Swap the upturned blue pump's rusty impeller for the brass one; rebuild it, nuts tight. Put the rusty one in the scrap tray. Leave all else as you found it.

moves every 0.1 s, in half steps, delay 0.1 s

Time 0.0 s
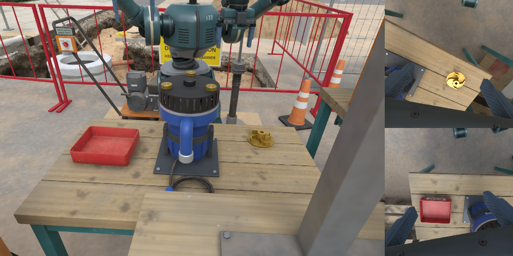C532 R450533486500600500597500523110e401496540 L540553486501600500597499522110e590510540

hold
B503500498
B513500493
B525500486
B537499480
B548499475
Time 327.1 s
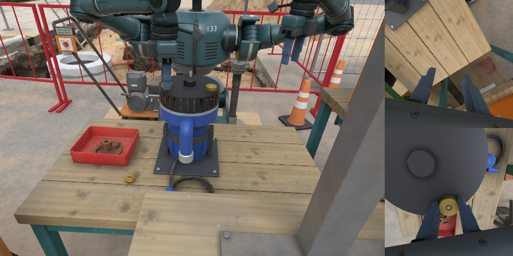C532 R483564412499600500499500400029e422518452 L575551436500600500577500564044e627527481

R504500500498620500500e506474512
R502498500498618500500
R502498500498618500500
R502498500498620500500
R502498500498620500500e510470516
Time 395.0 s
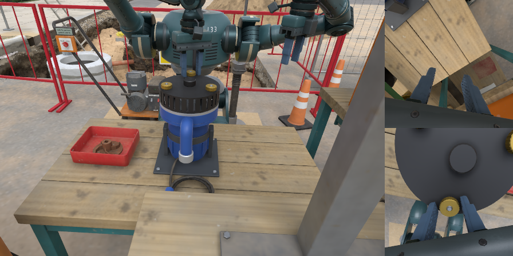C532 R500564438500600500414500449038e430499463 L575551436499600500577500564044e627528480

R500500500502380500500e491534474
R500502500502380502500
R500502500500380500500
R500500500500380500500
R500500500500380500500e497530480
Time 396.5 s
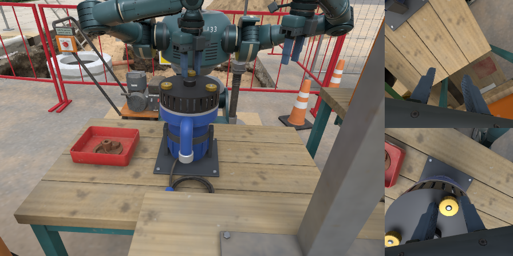C532 R500564438500600500573500569038e428526447 L575551436500600500577500564044e627528480

R500500500500476500500e500500500
R500500500500562500500
R500500500500604500500
R500500500500614500500
R500500500500612500500e498468514
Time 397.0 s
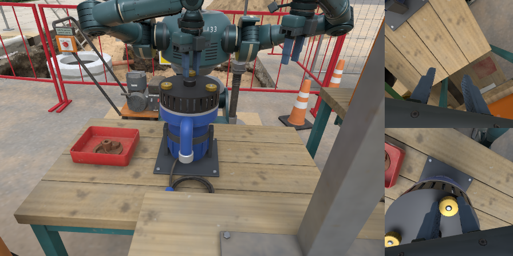C532 R500564438500600500586500551028e428527447 L575551436500600500577500564044e627528480

R500500500500612500500
R502500500500614500500
R502500502500614502500
R502500500500614502500e502466516
R502500500500612502500
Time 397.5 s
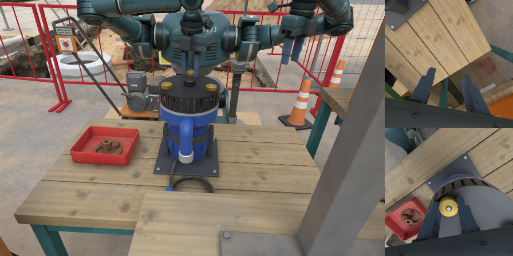C532 R500564438500600500587500451027e427519450 L575551436500600500577500564044e627528480

R502500500498612502500
R502500500500612502500
R502500500500614500500e505464522
R502500500498614500500
R502500500498612500500
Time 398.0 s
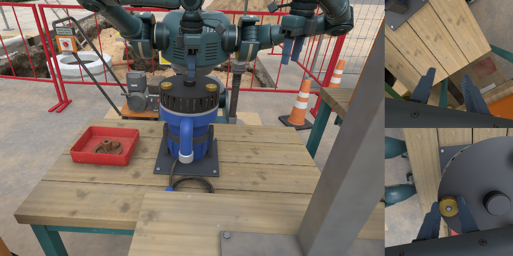C532 R500564438500600500501500400027e427511455 L575551436500600500577500564044e627528480

R502498500498612500500
R502498500498612500500e513464526
R502498500498612502500
R502498500498614502500
R502498498498610500500e519462531
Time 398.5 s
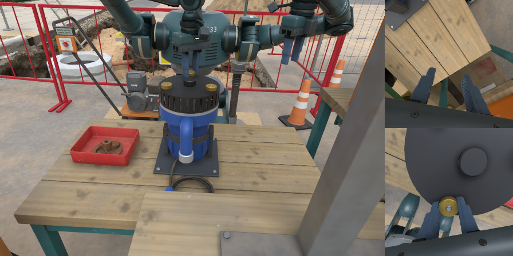C532 R500565438500600500409500459027e430500463 L575551436500600500577500564044e627528480

R502498498498610502500
R502498498498614502500
R502498498498612500500
R500498500500610500500e529466539
R500498500500592500500
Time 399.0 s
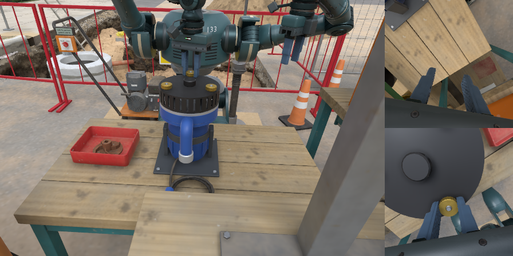C532 R500565438500600500412500548027e434493469 L575551436500600500577500564044e627528480

R500498500500570502500
R500498498500540500500
hold
hold
R502498500500546500500e504496502
